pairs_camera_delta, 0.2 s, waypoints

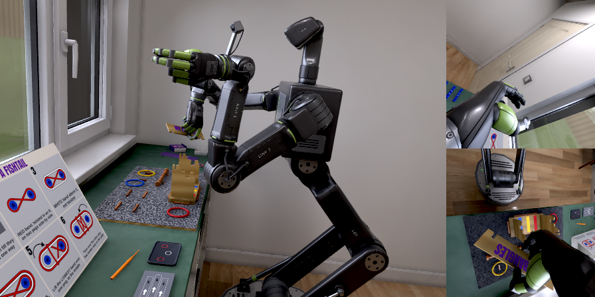R -155 -65 1419, -62 58 53, 35 81 -48, 25, tips 17 19 107, 17 72 108, 6 45 63, -10 43 56, -22 42 50. L -145 -216 794, -99 -15 -7, -1 -37 93, 26, tips 15 -26 124, 24 -66 125, 7 -67 125, -10 -40 66, -22 -39 60. Base. Camera 515, 10 -97 -24

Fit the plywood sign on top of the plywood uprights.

R: position x=+1 y=-10 z=-55 rotation rx=+13.1 ry=-13.8 rz=+9.7 grip=-15 thumb thumb_x=+0 thumb_y=+6 thumb_z=-2 index index_x=+1 index_y=-8 index_z=-3 middle middle_x=+0 middle_y=+0 middle_z=+0 ring ring_x=+0 ring_y=+0 ring_z=+0 little little_x=+0 little_y=+0 little_z=+0 | L: position x=+0 y=+0 z=-1 rotation rx=+0.0 ry=+0.0 rz=+0.0 grip=-3 thumb thumb_x=+0 thumb_y=-2 thumb_z=-1 index index_x=+0 index_y=+0 index_z=+0 middle middle_x=+0 middle_y=+0 middle_z=+0 ring ring_x=+0 ring_y=+0 ring_z=+0 little little_x=+0 little_y=+0 little_z=+0 | base forward=+0 left=+0 turn_left=+0.0
